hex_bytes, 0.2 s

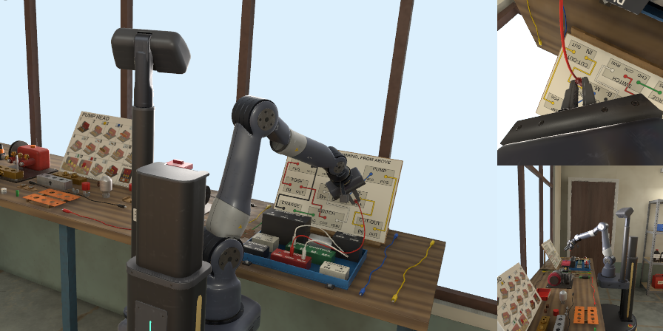R 387 505 1523, 50 69 52, -82 57 3, 11. Base. Camera 674, 2 26 96, 100 -7 0

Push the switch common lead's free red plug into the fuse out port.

72F9A16357D885A489FF0800800800
